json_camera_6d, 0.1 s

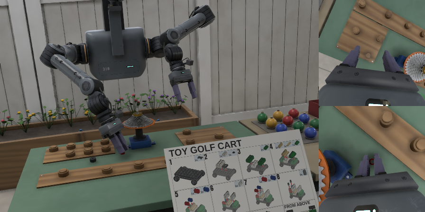R -148 176 1398, 48 88 2, -48 28 -83, 18. L 123 -40 1540, 28 95 -17, -89 18 -43, 68. Base. Camera 581, -6 -96 -28
{"right": {"position": [-0.148, 0.176, 1.398], "rotation": [0.739, -0.390, -0.550, -0.476, 0.276, -0.835], "gripper": 0.018}, "left": {"position": [0.123, -0.040, 1.540], "rotation": [0.373, -0.271, -0.887, -0.886, 0.181, -0.427], "gripper": 0.068}, "base": [0.000, 0.000, 0.000]}

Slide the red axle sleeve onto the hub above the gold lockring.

{"right": {"position": [-0.148, 0.144, 1.395], "rotation": [0.703, -0.371, -0.606, -0.544, 0.269, -0.795], "gripper": 0.000}, "left": {"position": [0.123, -0.040, 1.541], "rotation": [0.373, -0.271, -0.887, -0.886, 0.181, -0.427], "gripper": 0.068}, "base": [0.000, 0.000, 0.000]}
